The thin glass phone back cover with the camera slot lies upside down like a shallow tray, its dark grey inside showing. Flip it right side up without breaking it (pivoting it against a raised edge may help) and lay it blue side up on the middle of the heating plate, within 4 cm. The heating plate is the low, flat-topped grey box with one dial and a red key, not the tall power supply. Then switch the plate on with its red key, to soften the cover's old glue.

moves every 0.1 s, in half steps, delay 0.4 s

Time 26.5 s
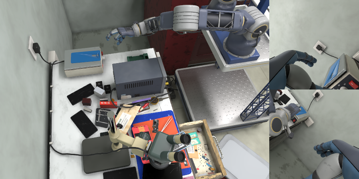C558 R526683522500600500402500481080t513490603i518589604m503590605r489590602e616587521 L474717465431567472562575525066t513500605i520422606m506421605r491466556e554651430

hold
hold
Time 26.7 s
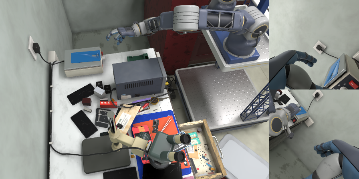C558 R527683522500600500402500481080t513490603i518589604m503590605r489590602e616587521 L474717465431567472562575525066t513500605i520422606m506421605r491466556e554651430

hold
hold
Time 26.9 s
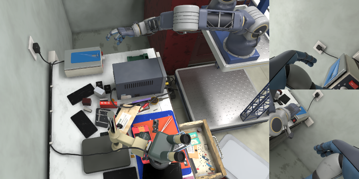C558 R526683522500600500402500481080t513490603i518589604m503590605r489590602e616587521 L474717465431567472562575525066t513500605i520422606m506421605r491466556e554651430

hold
hold
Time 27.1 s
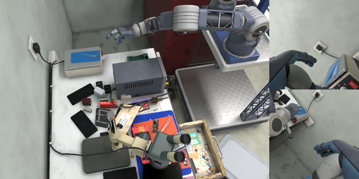C558 R526683522500600500402500481080t513490603i518589604m503590605r489590602e616587521 L474717465431567472562575525066t513500605i520422606m506421605r491466556e554651430

hold
hold
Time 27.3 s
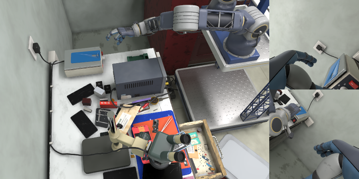C558 R526683522500600500402500481080t513490603i518589604m503590605r489590602e616587521 L474717465431567472562575525066t513500605i520422606m506421605r491466556e554651430

done
